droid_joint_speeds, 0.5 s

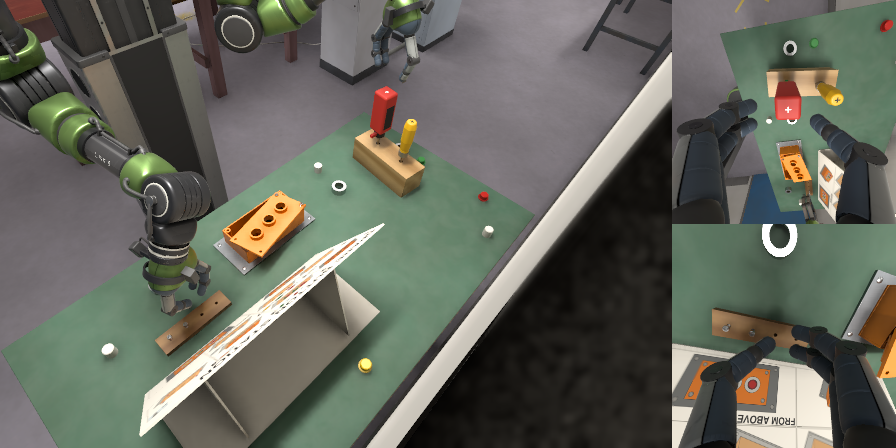R joints -9 -15 106 -34 -84 -100, 373 -227 921, -4 9 -100, -34 93 9, 16, tips 0 -18 145, 12 17 146, -12 13 145. L joints 43 -12 138 33 -100 137, 340 378 1132, 0 0 -100, 97 -24 0, 58, tips 0 38 145, 12 -37 147, -12 -37 147. Torso joints 816. Base. Camera 778 -319 1604, -38 48 -79, 73 68 6

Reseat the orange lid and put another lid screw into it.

[0.34, 0.11, -0.19, -0.01, 0.10, 0.05, 0.86, 0.000, 0.000, 0.000, 0.000, 0.000, 0.000, 0.000, 0.009, 0.003, 0.00, -0.01, 0.01, 0.00, 0.00, 0.00, 0.54, 0.000, 0.000, 0.000, 0.000, 0.000, 0.000, 0.000, 0.000, 0.000, 0.000, 0.000, 0.000, 0.003]
